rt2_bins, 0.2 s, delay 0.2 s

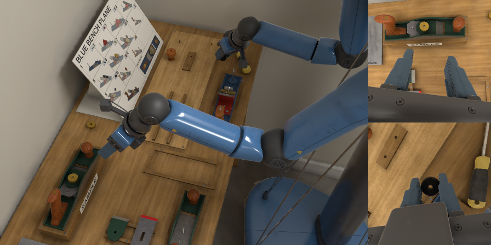R 385 -375 86, 31 -36 -88, -85 -52 -9, 30. L 694 162 254, 57 -5 -82, -38 -90 -21, 50. Base. Camera 456 839 1269, 4 -60 -80, -100 -6 0

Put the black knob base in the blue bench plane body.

0 120 140 124 133 136 145 185 128 128 128 128 128 128 120 128 128 128
